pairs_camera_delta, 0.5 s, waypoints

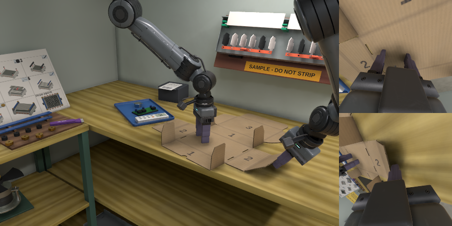R 332 152 968, -37 63 68, 56 74 -38, 0. L 123 86 1189, 0 94 35, 21 34 -91, 54. Base. Camera 512, 0 -94 -35

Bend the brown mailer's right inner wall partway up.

R: position x=-27 y=-14 z=+25 rotation rx=-0.7 ry=-0.5 rz=-0.6 | L: position x=+0 y=+7 z=+3 rotation rx=+0.0 ry=-0.5 rz=-0.3 | base forward=+0 left=+0 turn_left=+0.0
